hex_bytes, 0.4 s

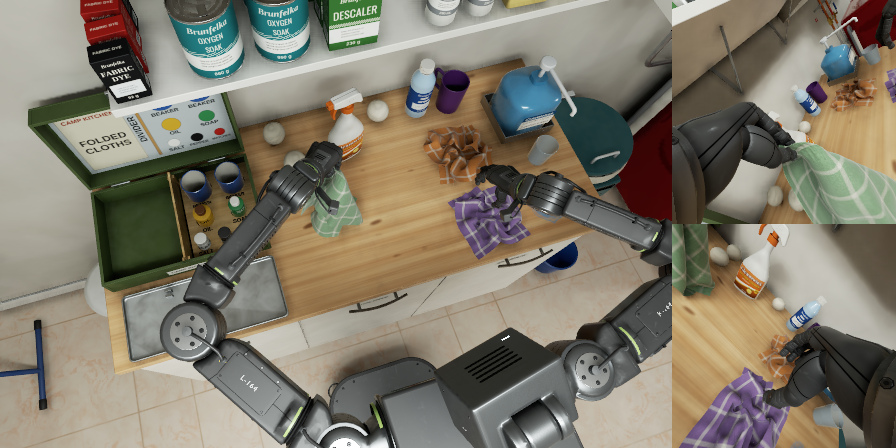R 368 986 470, -2 100 3, -43 -4 90, 53, tips 13 7 105, 18 72 106, 3 72 105, -11 73 102, -24 74 92. L 4 889 484, 13 96 26, -45 29 -84, 0, tips 12 -30 105, 18 -43 106, 5 -42 107, -11 -38 102, -23 -40 92. Base. Camera 2077, 1 93 37, 100 -1 0

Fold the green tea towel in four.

7A580E7EC8008008005828008008008008008008008008008008008008008008009D885B9967B48037F7FFF800800800800800800800800800800800800800800800800800800
